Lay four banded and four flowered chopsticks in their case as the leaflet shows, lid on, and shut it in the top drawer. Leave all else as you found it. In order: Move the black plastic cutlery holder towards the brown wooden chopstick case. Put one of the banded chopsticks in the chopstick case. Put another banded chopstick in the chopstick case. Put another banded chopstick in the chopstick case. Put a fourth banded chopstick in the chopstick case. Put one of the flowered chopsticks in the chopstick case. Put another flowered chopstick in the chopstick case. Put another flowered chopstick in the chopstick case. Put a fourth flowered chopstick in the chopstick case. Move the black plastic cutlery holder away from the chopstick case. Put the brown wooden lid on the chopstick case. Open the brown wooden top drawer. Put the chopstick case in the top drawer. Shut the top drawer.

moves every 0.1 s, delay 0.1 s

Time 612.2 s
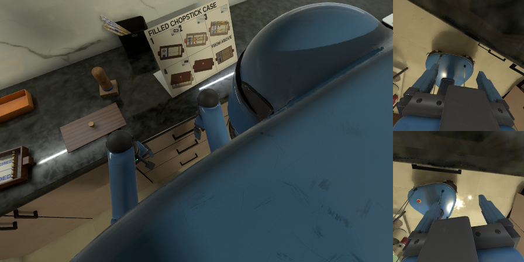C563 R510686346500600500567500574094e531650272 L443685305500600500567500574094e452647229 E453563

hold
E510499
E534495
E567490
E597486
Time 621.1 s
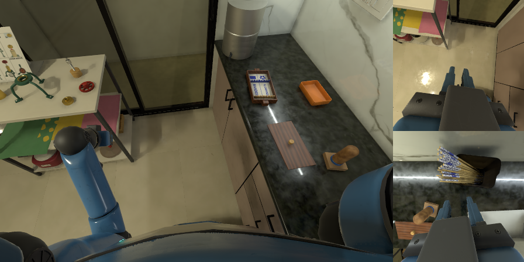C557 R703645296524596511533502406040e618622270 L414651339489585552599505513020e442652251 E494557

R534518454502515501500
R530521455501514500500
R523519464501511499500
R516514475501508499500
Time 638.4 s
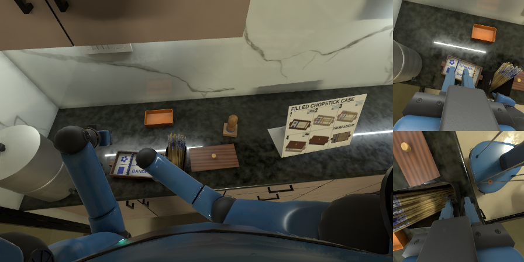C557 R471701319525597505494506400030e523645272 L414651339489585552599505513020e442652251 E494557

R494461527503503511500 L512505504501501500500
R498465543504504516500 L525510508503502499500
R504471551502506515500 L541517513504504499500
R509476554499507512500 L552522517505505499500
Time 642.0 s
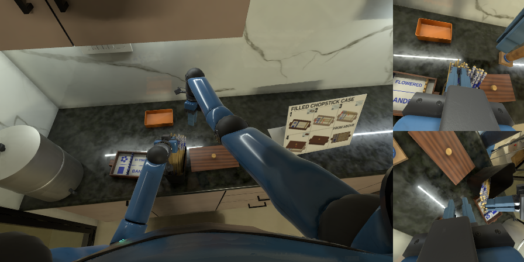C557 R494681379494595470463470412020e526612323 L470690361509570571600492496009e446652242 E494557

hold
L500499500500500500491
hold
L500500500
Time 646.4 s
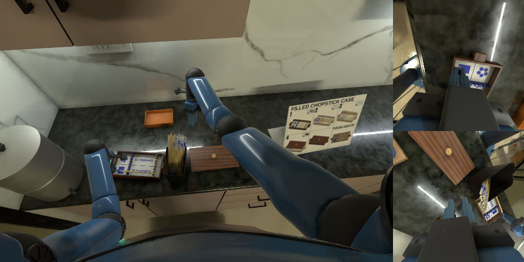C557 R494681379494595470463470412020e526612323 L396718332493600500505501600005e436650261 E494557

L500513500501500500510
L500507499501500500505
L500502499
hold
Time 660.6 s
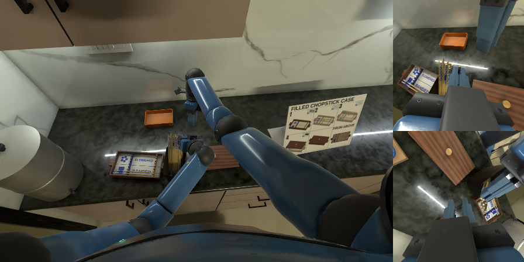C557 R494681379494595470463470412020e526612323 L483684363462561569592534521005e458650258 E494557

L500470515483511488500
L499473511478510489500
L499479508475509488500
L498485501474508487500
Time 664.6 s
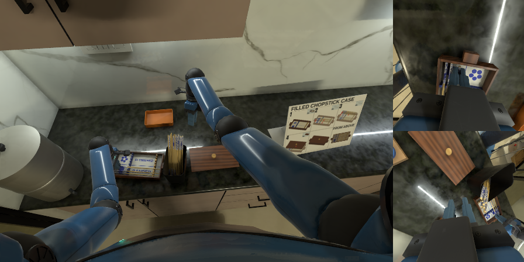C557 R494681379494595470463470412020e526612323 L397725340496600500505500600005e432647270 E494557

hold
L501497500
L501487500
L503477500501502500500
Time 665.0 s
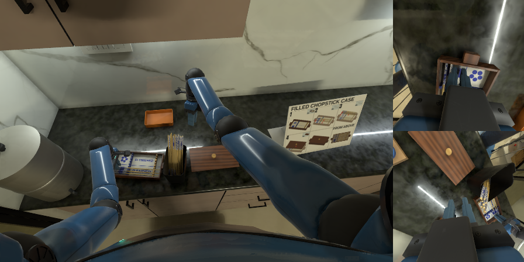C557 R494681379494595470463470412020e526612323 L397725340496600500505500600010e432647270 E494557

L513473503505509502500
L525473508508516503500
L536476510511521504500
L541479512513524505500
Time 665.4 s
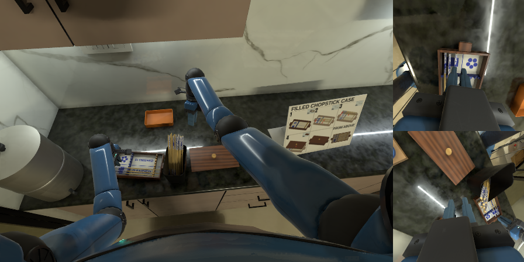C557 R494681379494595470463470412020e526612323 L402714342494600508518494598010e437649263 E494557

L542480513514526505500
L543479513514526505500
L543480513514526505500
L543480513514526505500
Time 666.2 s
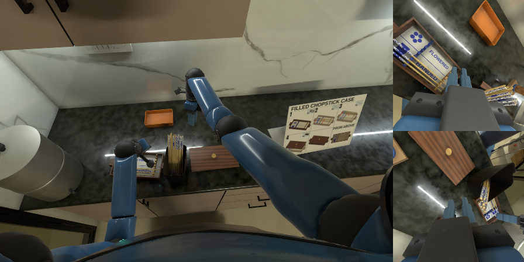C557 R494681379494595470463470412020e526612323 L440695353502586551583470548010e446652244 E494557

L545479511514526504500
L545479511514526504500
L543479510514525505500
L541480509513523504500
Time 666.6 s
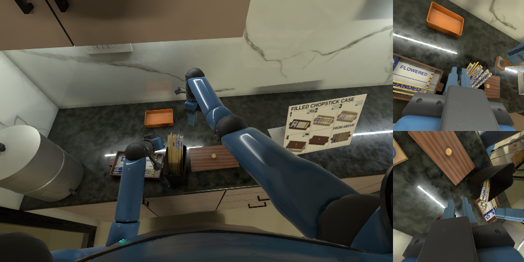C557 R494681379494595470463470412020e526612323 L460686358519574564596471505010e446652241 E494557

L533484507510518503500
L523489504507513502500
L512494502504507501500
hold
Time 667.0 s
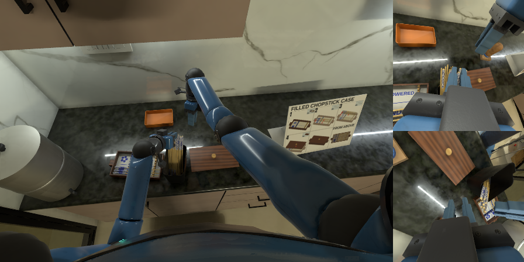C557 R494681379494595470463470412020e526612323 L475679361534565568594479473010e446652243 E494557

hold
hold
hold
hold
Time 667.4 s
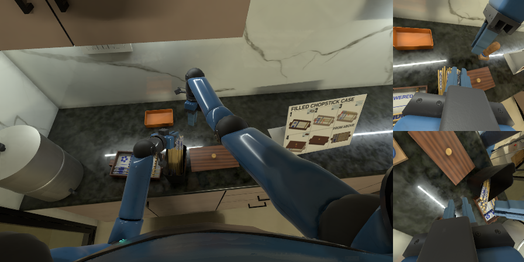C557 R494681379494595470463470412020e526612323 L476678362535565568594479472010e446652243 E494557

L500499503499504496500
L500499507498508493500
L501502510498510491500
L502505511499510490500
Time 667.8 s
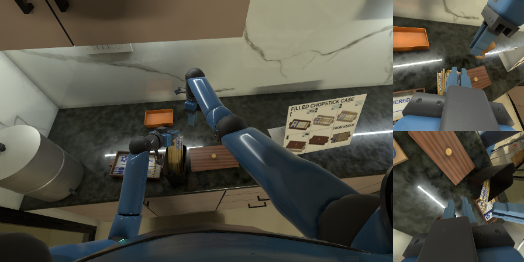C557 R494681379494595470463470412020e526612323 L476678364545563563589472465010e446652246 E494557

L504508508500506494500
L506510504
L506510501
L504507499500500500500
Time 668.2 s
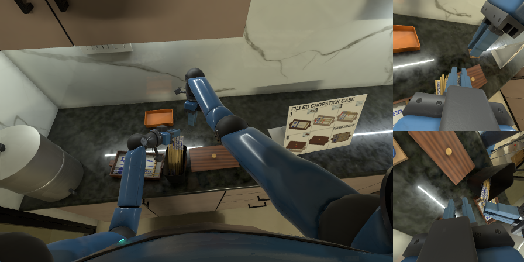C557 R494681379494595470463470412020e526612323 L478682367554559559584465458010e446652252 E494557

L502504499
L500501500
hold
L500500500500500500490
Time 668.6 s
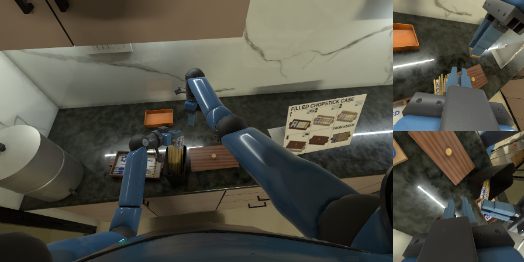C557 R494681379494595470463470412020e526612323 L478684367554559559584465458010e446652252 E494557

hold
hold
hold
hold
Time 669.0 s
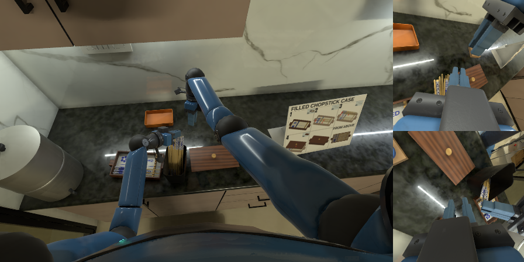C557 R494681379494595470463470412020e526612323 L478684367554559559584465458005e446652252 E494557

hold
L499489507
L498477514499500500500
L498470518495499501500
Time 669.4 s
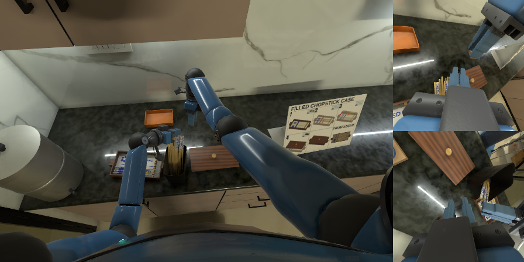C557 R494681379494595470463470412020e526612323 L478681369554559559584465458005e446652253 E494557

L500467519490499502500
L503467516481499503500
L504470512475498505500
L502477508476495512500
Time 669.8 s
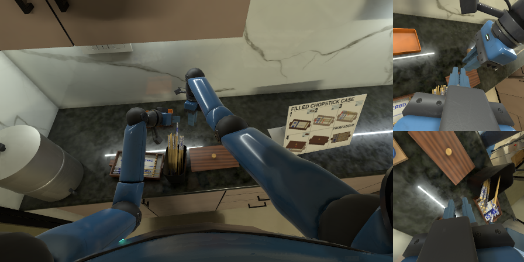C557 R494681379494595470463470412020e526612323 L479667377551573546586460468005e447648269 E494557

L497483504480491518500
L485472503487486514500
L473458503495481507500
L463453502502479501500
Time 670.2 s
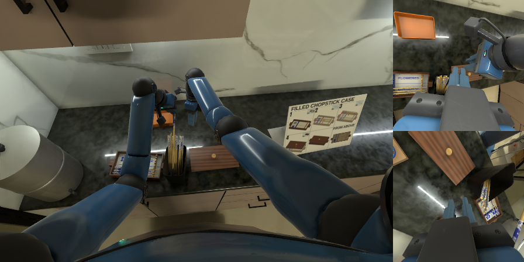C557 R494681379494595470463470412020e526612323 L474655379529590532596472493005e450639288 E494557

L458454502506478497500
L453458501507477496500
L448464499506476496500
L444478495504474496500
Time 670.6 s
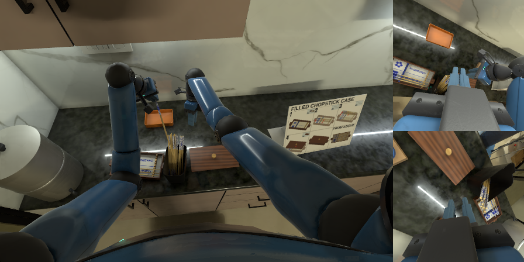C557 R494681379494595470463470412020e526612323 L455635379518586548591468524005e446637291 E494557

L441492490501473496500
L442509485497473497500
L446524481494475498500
L452535479491478498500
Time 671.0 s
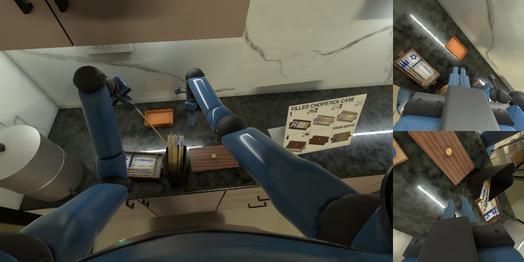C557 R494681379494595470463470412020e526612323 L429635374502586551572463559005e438639288 E494557

L458543478489480497500
L463548477486483496500
L469550478484485496500
L473552478484486495500
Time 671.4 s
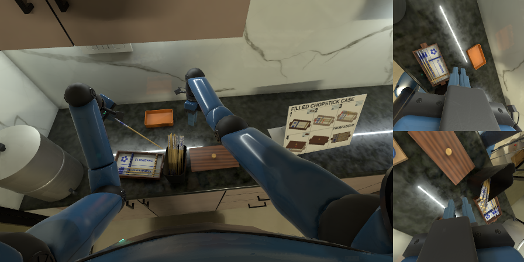C557 R494681379494595470463470412020e526612323 L411654364495594533550474583005e434642281 E494557

L476554478484487495500
L479554479487488496500
L481555480491489498500
L482556481494489500500
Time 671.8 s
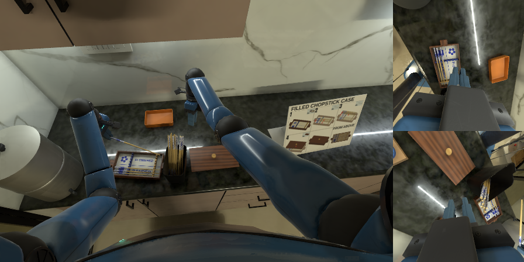C557 R494681379494595470463470412020e526612323 L400679354497599511530490595005e431643278 E494557

L484556482496489501500
L485555483497489502500
L486552484497489503500
L489542488498491503500
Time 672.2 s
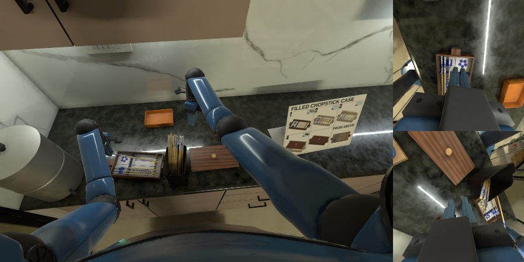C557 R494681379494595470463470412020e526612323 L393704346495600503513498599005e431645273 E494557

L493529492499494502500
L497515496
hold
L500499499500500500500
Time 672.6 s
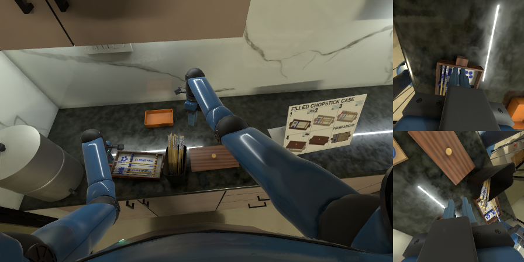C557 R494681379494595470463470412020e526612323 L390715343493600501506500600005e430645272 E494557

hold
hold
hold
L499509501
L499518501
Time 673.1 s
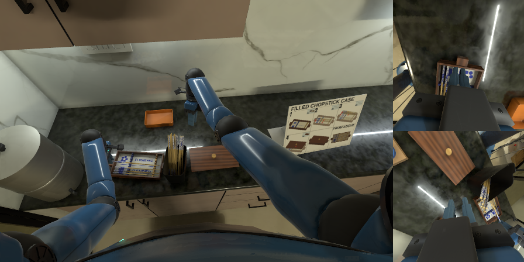C557 R494681379494595470463470412020e526612323 L390715343493600500506500600005e430645272 E494557

L499517500
L500512500500500501510
L500506499500500501505
hold
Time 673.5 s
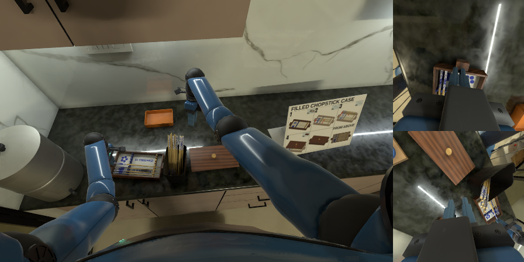C557 R494681379494595470463470412020e526612323 L390722343492600500506500600005e429645274 E494557

hold
hold
hold
L500498500
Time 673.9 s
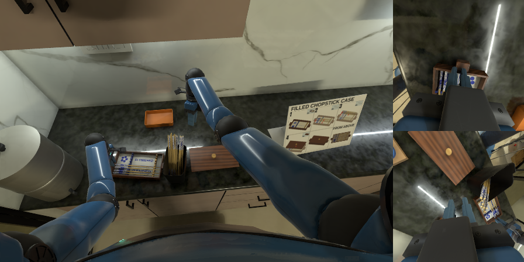C557 R494681379494595470463470412020e526612323 L390723343492600500506500600010e429645274 E494557

L501487500
L504474501501502500500
L518466503504509503500
L533464505507517506500
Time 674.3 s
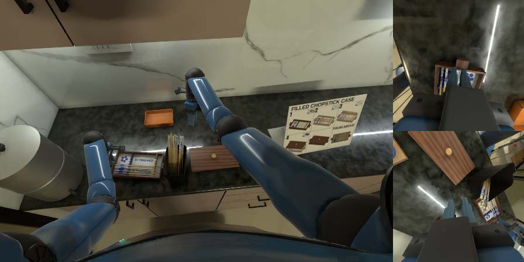C557 R494681379494595470463470412020e526612323 L391717343492600501507500600010e431646272 E494557

L545465507509523507500
L552467509510527508500
L555469510511528509500
L556472510511528509500
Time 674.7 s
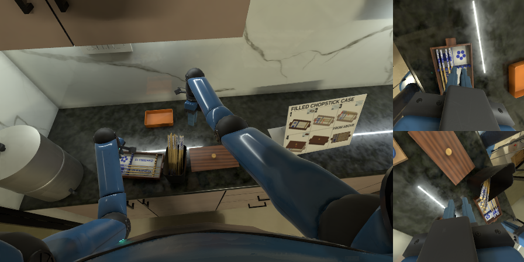C557 R494681379494595470463470412020e526612323 L409701347484597518539490591010e440650260 E494557

L557475510511529509500
L557476510512529509500
L558478510512529509500
L559480510512529509500
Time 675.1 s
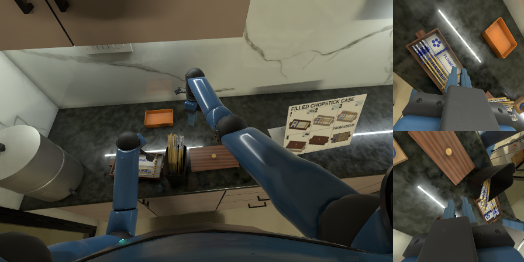C557 R494681379494595470463470412020e526612323 L434690351483589541576485564010e446652248 E494557

L560483509511529509500
L560486509511529508500
L558489509511528508500
L555491508511527508500
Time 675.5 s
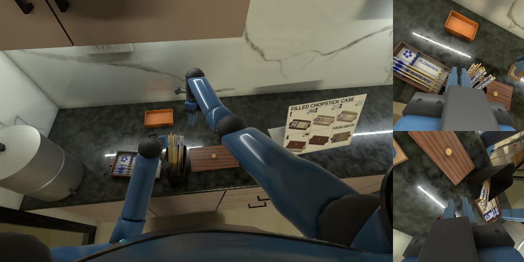C557 R494681379494595470463470412020e526612323 L460682356494579561597490523010e446652243 E494557

L545494506509522506500
L532497503506516504500
L518498502504509502500
hold
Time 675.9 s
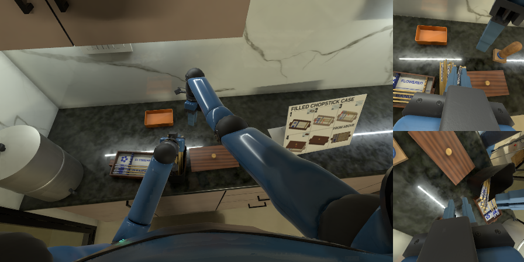C557 R494681379494595470463470412020e526612323 L479679358508571570599499490010e447652243 E494557

hold
hold
hold
L500510501
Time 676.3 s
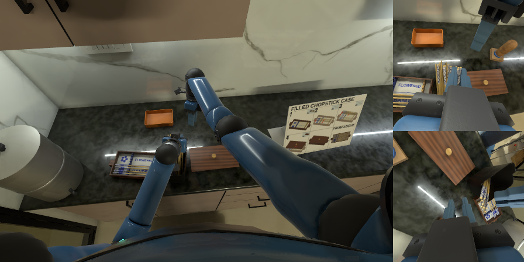C557 R494681379494595470463470412020e526612323 L481679358509569571599500487010e447652243 E494557

L500519502499499500500
L500518503
L500514502500499500500
L500511501
